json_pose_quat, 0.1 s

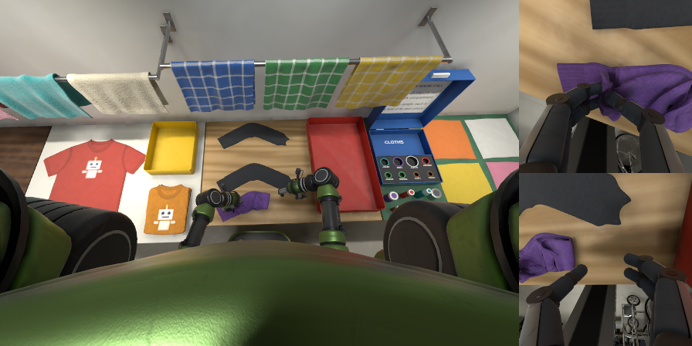R 335 -140 103, 0 14 -99, 0 -99 -14, 52, tips 0 -35 146, 12 34 146, -12 34 146. L 296 129 39, -1 3 -100, 38 -92 -3, 0, tips 0 7 142, 12 -10 145, -12 -10 144. Base. Head 0 69. Camera 87 0 1015, 36 0 -93, 0 -100 0
{"right": {"position": [0.335, -0.140, 0.103], "rotation": [0.070, -0.998, 0.001, 0.000], "gripper": 0.052, "thumb": [0.000, -0.035, 0.146], "index": [0.012, 0.034, 0.146], "middle": [-0.012, 0.034, 0.146]}, "left": {"position": [0.296, 0.129, 0.039], "rotation": [0.014, -0.981, -0.195, 0.005], "gripper": 0.000, "thumb": [0.000, 0.007, 0.142], "index": [0.012, -0.010, 0.145], "middle": [-0.012, -0.010, 0.144]}, "base": [0.000, 0.000, 0.000], "head": [0.001, 1.199]}

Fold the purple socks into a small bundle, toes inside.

{"right": {"position": [0.335, -0.140, 0.102]}, "left": {"position": [0.300, 0.118, 0.056], "rotation": [0.009, -0.985, -0.170, 0.001], "thumb": [0.000, -0.003, 0.137], "index": [0.012, 0.001, 0.140], "middle": [-0.012, -0.001, 0.141]}, "head": [0.002, 1.197]}
